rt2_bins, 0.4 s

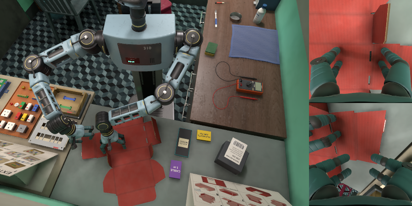R 432 -294 853, -6 23 -97, 24 -94 -24, 40, tips 19 -28 113, 19 28 112, -19 27 112, -19 -28 113. L 471 -149 822, 26 6 -96, 25 -97 1, 92, tips 19 54 131, 19 -54 131, -19 -54 131, -19 54 132. Base. Camera 749 104 1834, -47 -4 -88, -3 100 -3

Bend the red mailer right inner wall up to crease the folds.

0 132 111 99 128 128 128 162 128 128 128 128 128 128 128 129 129 128 128 128 128 128 128 128 128 128 45 128 128 128 128 128 128 128 128 128 128 128 127 128 128 128
